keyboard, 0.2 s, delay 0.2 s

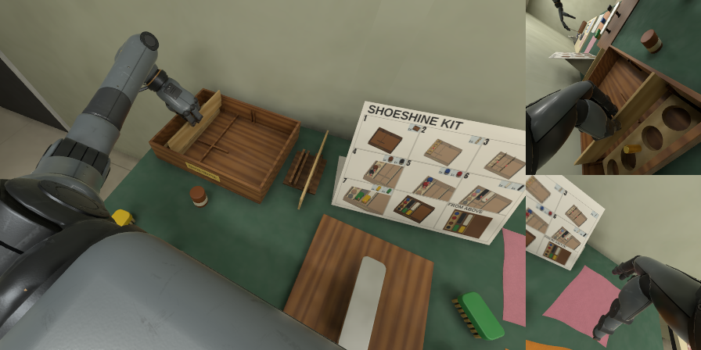R 653 414 42, 0 100 0, 48 0 88, 96, tips 17 -13 122, 29 106 123, 6 107 125, -18 107 121. L -227 559 584, 13 96 24, -86 -1 51, 0, tips 17 -37 123, 24 -54 124, 6 -53 124, -14 -43 56. Base. Head 29 56. Camera 662, 0 83 56, 100 0 0

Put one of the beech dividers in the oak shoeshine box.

L> f1
